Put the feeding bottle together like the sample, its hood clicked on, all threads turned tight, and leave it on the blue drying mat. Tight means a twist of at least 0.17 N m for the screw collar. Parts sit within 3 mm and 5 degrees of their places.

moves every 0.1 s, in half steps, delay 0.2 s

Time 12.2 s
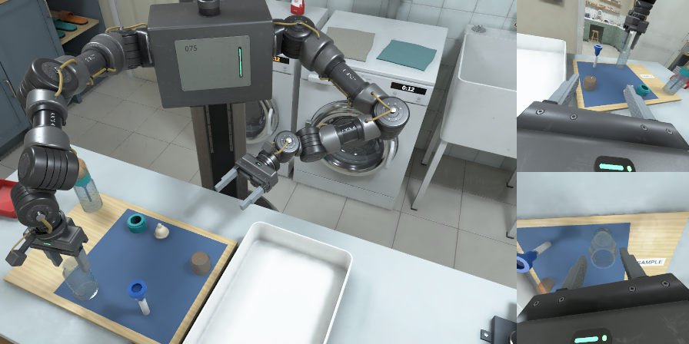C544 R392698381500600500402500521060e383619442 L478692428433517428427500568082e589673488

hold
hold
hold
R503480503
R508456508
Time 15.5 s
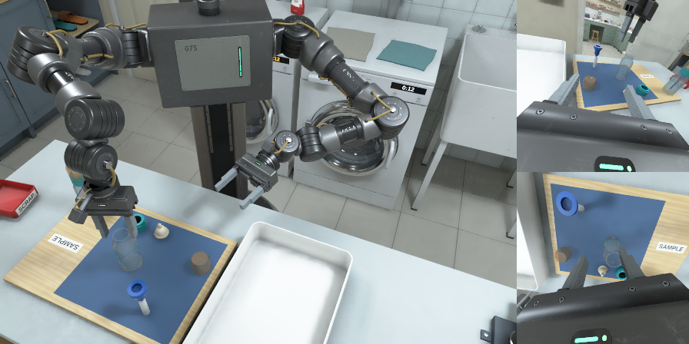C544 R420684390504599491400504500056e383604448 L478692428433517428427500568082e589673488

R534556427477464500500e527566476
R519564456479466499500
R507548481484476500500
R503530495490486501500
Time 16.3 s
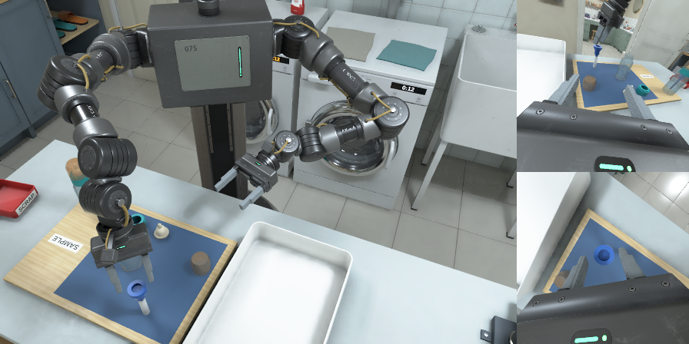C544 R432695367512595472408500461056e395617442 L478692428433517428427500568082e589673488

hold
R498500501
R498500501
R496500501
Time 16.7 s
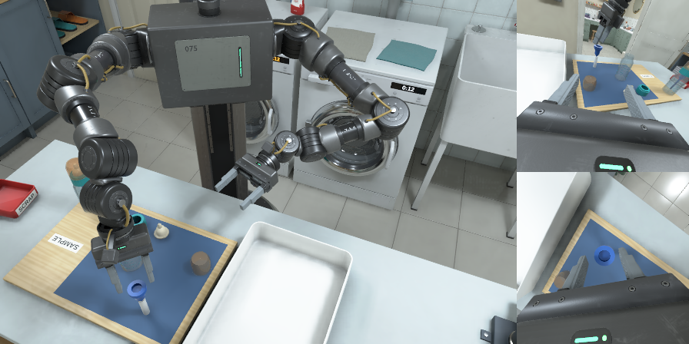C544 R432695367512595472408499460056e395617442 L478692428433517428427500568082e589673488

hold
R498500501
hold
hold
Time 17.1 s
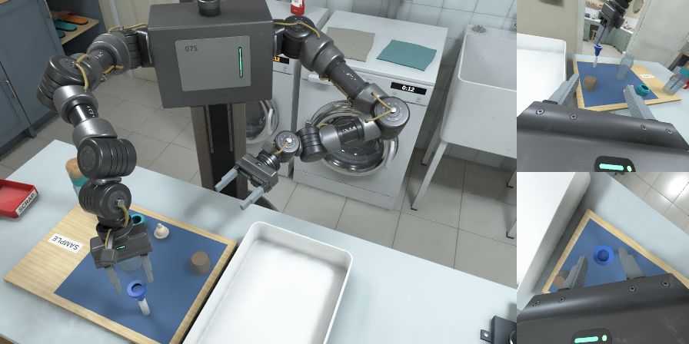C544 R431695367512595472408500460056e394617442 L478692428433517428427500568082e589673488

R500510500
R502520499499500498500
R502522499
R500518500
R500510500
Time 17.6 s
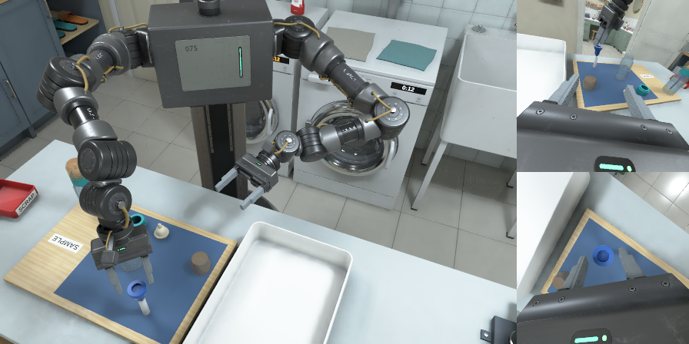C544 R431697367512595472408500460056e394618441 L478692428433517428427500568082e589673488

R501504502500500500481
hold
hold
R500500500
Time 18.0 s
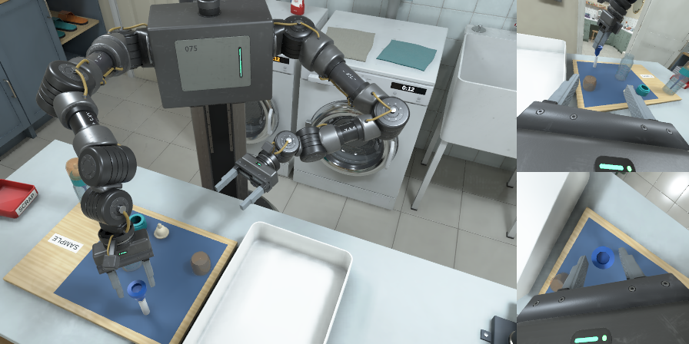C544 R431700367513595472408500460056e393620441 L478692428433517428427500568082e589673488

hold
hold
hold
hold
R500480500500498500500
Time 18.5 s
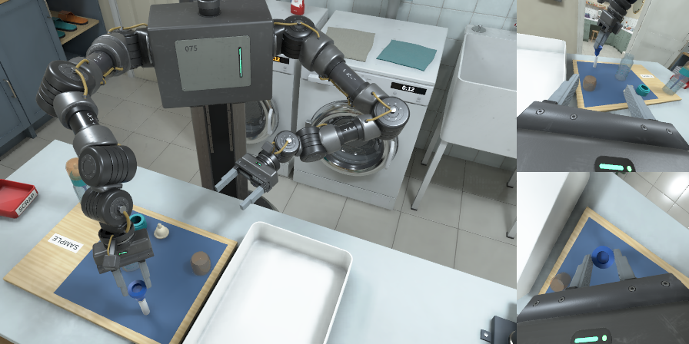C544 R431700367513595472408500460039e393620441 L478692428433517428427500568082e589673488

R500454500500496500500
R500416500500490500500
R499392504502486501500
R497376511502482499500
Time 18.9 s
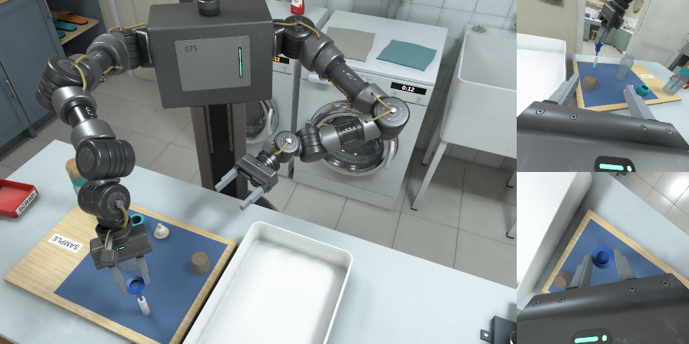C544 R431694367513595472409500458039e393617442 L478692428433517428427500568082e589673488

R492378523500480500500
R477390546500480500500e461432533
R465404570500480500500
R454430591502482499500
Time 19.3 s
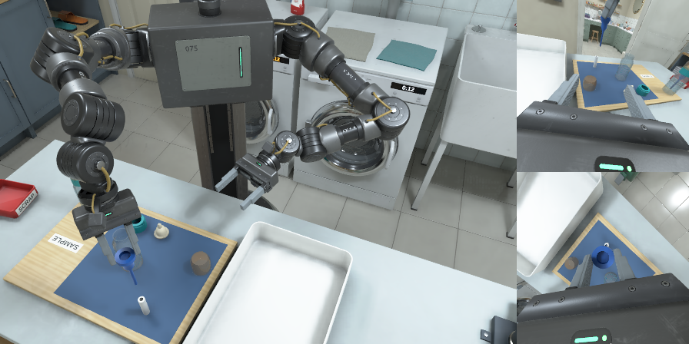C544 R431672369516595474414500448039e394604446 L478692428433517428427500568082e589673488

R450454605502480499500
R450492605500480500500
R457524592500480500500
R471550562502482499500
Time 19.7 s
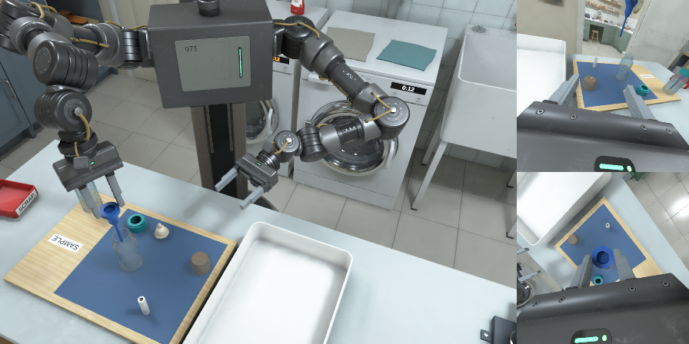C544 R421656389520595477424500435039e375592456 L478692428433517428427500568082e589673488

R485560535502486499500
R494550516502490499500
R498528507
hold
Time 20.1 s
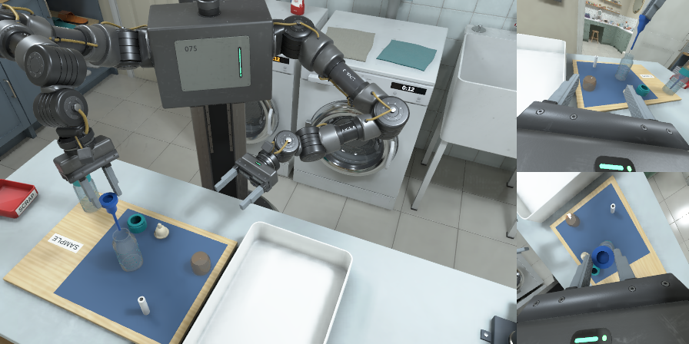C544 R416665401523595479431500427039e358595461 L478692428433517428427500568082e589673488

R501502502
R500500500
R502502499
hold
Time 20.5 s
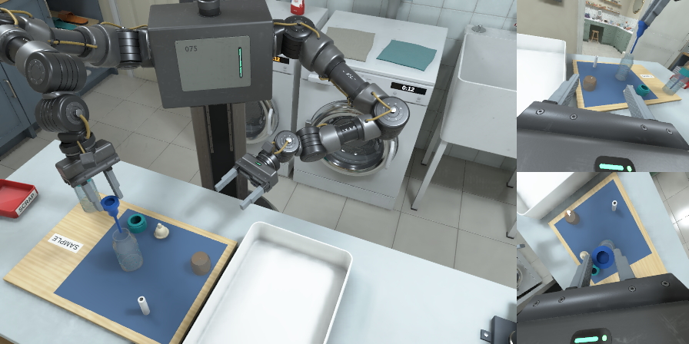C544 R416667401523595479432500426039e356597460 L478692428433517428427500568082e589673488

hold
R500498500
hold
hold
hold
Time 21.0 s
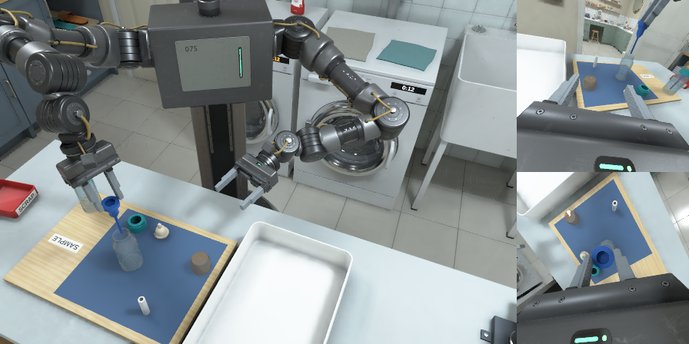C544 R416668401523595480432501426039e357598460 L478692428433517428427500568082e589673488

R500514500
R498530501
R498552501
R496564499
R496572499e492532486
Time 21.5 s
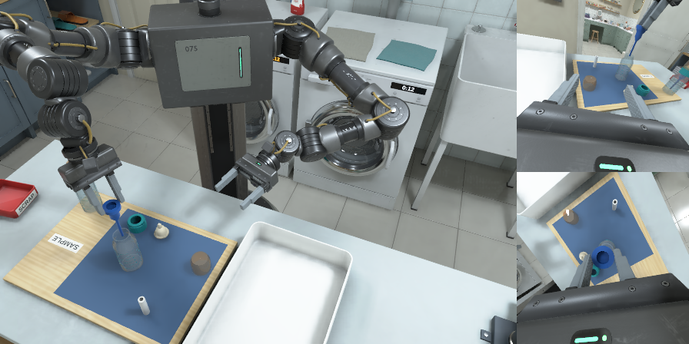C544 R416672401523595479432500426039e356599460 L478692428433517428427500568082e589673488

R498570501
R501564502
R501552502
R500536500
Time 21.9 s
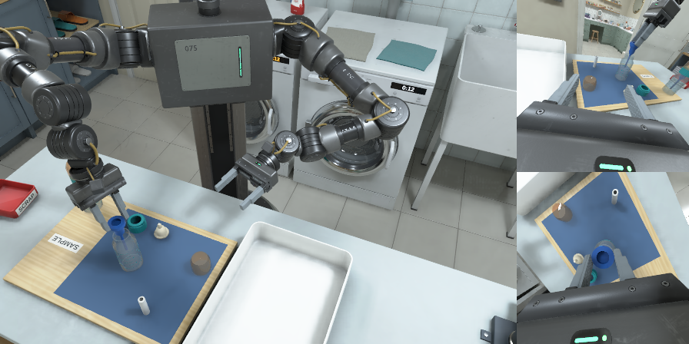C544 R415686401523595480432501426039e355606457 L478692428433517428427500568082e589673488

R500526500
R500516500
R500508500
R500502500
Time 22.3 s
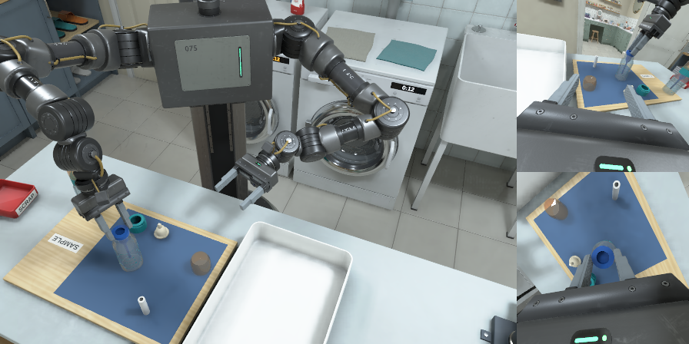C544 R415694401523595480432501426039e354611455 L478692428433517428427500568082e589673488

hold
hold
R500502500500500500514
hold
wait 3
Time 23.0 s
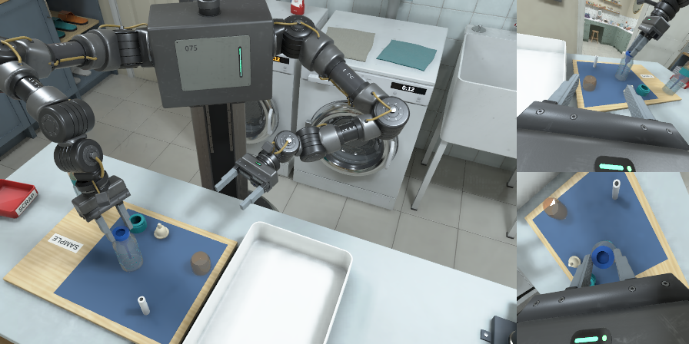C544 R415694401523595479432500426040e354612454 L478692428433517428427500568082e589673488

hold
R501488502
R501468502502502501500
R508450512505508503500
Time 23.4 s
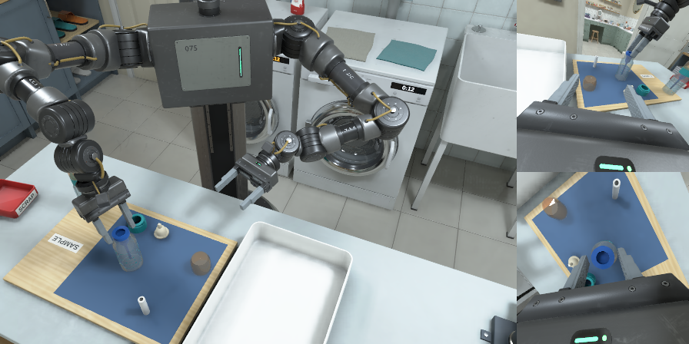C544 R415695401523595480432501426053e354612454 L478692428433517428427500568082e589673488

R520438530510514506500
R535448553515518508500
R548472572515520510500e547460498
R552512577515522510493e549480489
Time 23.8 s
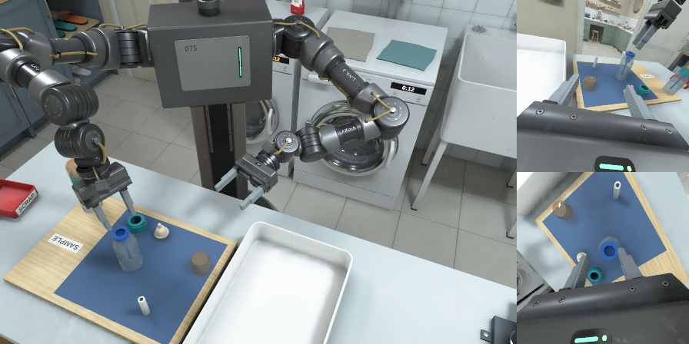C544 R418684405519597483427502431053e356606455 L478692428433517428427500568082e589673488

R549550574515522510500
R538584558515522510500
R524604541513522511500
R511604524513522511500
